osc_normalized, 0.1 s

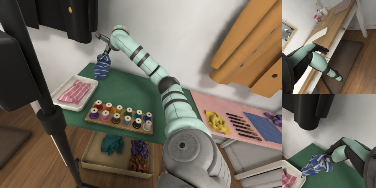R 685 -494 216, 41 12 -90, 58 -80 15, 0, tips 12 30 105, 18 40 105, 5 40 105. L 667 220 168, 0 0 -100, -99 -16 0, 81, tips 13 10 103, 18 -89 104, 3 -89 105. Base. Head -55 30. Camera 214 -75 497, 31 -71 -63, -78 -57 26

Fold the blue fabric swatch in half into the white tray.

[0.079, 0.045, -0.003, 0.000, 0.000, 0.000, 1.00, 0.000, 0.000, 0.000, 0.000, 0.000, 0.000, 0.000, 0.000, 0.000, 0.001, 0.002, -0.001, 0.000, 0.000, 0.000, -1.00, 0.000, 0.000, 0.000, 0.000, 0.000, 0.000, 0.000, 0.000, 0.000, 0.000, 0.000, 0.000, 0.000, 0.000]
